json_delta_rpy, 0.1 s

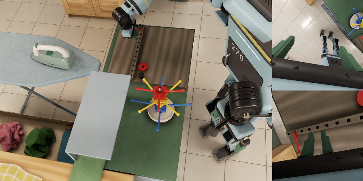R 427 -501 120, -30 -6 -95, 56 79 -23, 18. L 401 312 518, 0 0 -100, 0 -100 0, 110. Base. Camera 698 519 1323, -10 -49 -87, -93 37 -10

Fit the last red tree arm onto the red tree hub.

{"right": {"position": {"x": -5.8, "y": -22.1, "z": -7.1}, "rotation": {"roll": -1.2, "pitch": 1.4, "yaw": -0.4}}}
